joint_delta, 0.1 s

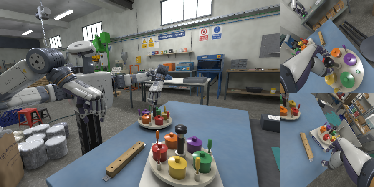R joints 97 52 -71 91 101 -78 -9, 579 -219 238, 0 0 -100, 64 77 1, 21, tips 15 21 124, 15 73 126, 7 43 74, -10 40 66, -21 39 60. L joints 102 73 -87 116 119 -70 -34, 436 239 155, 0 1 -100, -24 97 1, 46, tips 15 -16 125, 24 -77 125, 6 -77 125, -10 -40 64, -21 -40 58. Torso joints 623. Base. Camera 1000 -384 416, -72 65 -23, 68 73 -5

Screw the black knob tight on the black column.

R500500500500500500500501t500500500i500500500m500500500r500500500l500500500 L522542496598327557833501t500500500i500500500m500500500r500500501l500500502 B500500500
